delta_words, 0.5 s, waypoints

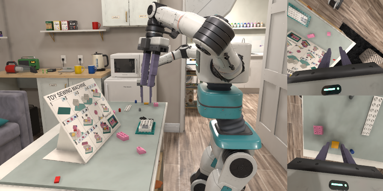R 13 449 1653, 0 100 0, -100 0 10, 49. L 11 162 860, -16 98 -11, 57 0 -82, 35. Base. Camera 1303, 0 24 97, 100 2 0

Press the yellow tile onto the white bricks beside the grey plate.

R down 5 ccw 1 close 40 L up 1
